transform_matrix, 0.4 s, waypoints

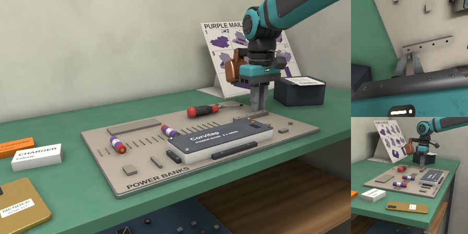R 540 -140 880, 0 0 -100, 5 100 0, 17. Camera 25 431 1106, 82 -47 -32, -51 -86 -5
matrix: -0.999 0.046 0.000 0.540 0.046 0.999 0.001 -0.140 0.000 0.001 -1.000 0.880; gripper: 0.017

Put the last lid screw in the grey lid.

matrix: -0.999 0.046 0.001 0.541 0.046 0.999 0.001 -0.140 -0.001 0.001 -1.000 0.879; gripper: 0.000
